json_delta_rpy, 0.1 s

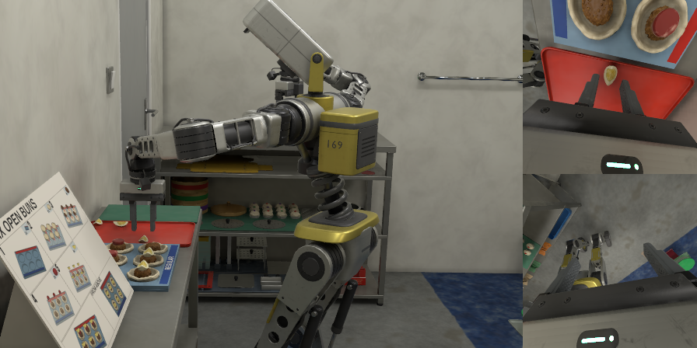R 275 -279 1135, 0 0 -100, -1 -100 0, 110. L 326 398 910, -1 0 -100, 85 53 -1, 37. Camera -813 1714 1429, 50 -84 -21, -86 -52 3

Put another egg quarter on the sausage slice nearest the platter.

{"left": {"position": {"x": 0.7, "y": 0.3, "z": -7.6}}}
